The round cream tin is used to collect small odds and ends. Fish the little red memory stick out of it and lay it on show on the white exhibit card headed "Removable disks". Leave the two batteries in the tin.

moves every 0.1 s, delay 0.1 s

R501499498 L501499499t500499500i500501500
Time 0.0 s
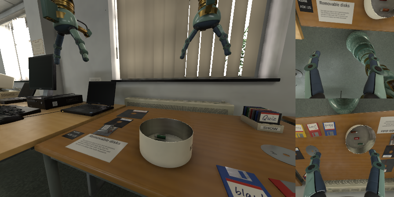C509 R534481311500600500406500534083t500451596i500549597e575448263 L454485307500600500594500466083t500550596i500451597e405463274

L504502500500503500500t500490500i500512500
L508507502500508500500t500488500
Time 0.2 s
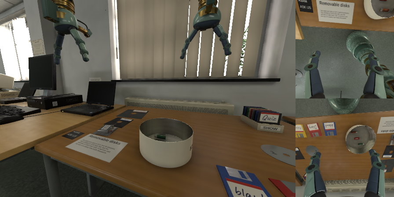C509 R534481311500600500406500534083t500451596i500549597e575448263 L455485307500600500593500465083t500547597i500454597e405463275

L515514505500513500500t500489500i500511500e507499511
L522521508500516500500t500492499i500510499e511500517
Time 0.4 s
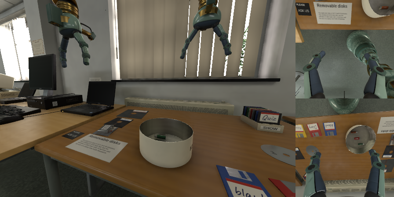C509 R534481311500600500406500534083t500451596i500549597e575448263 L458488309500600500590500456065t500538597i500462597e407463277

R500500499 L528526510500518500500t500494500i500511500e516494520
L532528511501519500500t500495500i500511500
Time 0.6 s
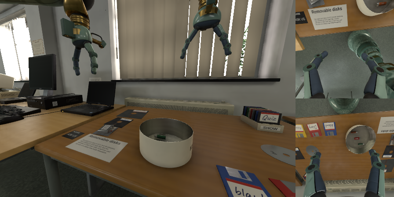C509 R534481311500600500406500534083t500451596i500549597e575448263 L464494311500600499583500444055t500534596i500468597e410462281

L533528512501519500500t500495500i500507500
L533528513500519500500t500494500i500505500
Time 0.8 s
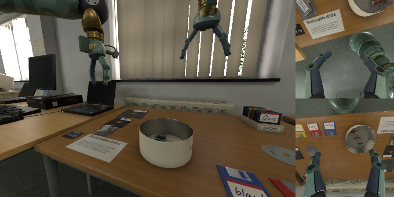C509 R534481311500600500406500534083t500451596i500549597e575448263 L471501314500600500573500432047t500532597i500473597e415460286

L533529513500519500500t500493500i500504500
L533529513500518500500t500498500i500502500
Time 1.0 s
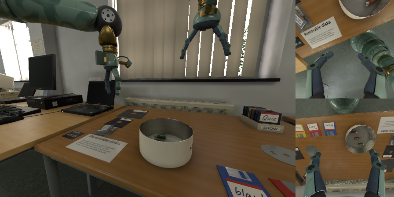C509 R534481311500600500406500534083t500451596i500549597e575448263 L479508318499600500562500422041t500528597i500475597e422459292

L533528513500518500500t500494499i500516496
L533528513501519499500t500496500i500501500
